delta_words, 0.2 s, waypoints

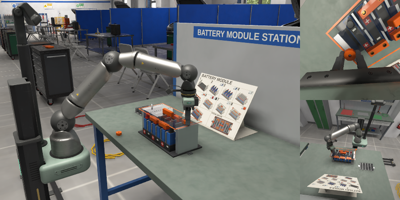R 164 477 1151, 0 100 0, 6 0 100, 29. Base. Camera 634, -1 31 95, 100 2 0

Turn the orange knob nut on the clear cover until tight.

R up 1 tipaway 0 open 13 B500500500
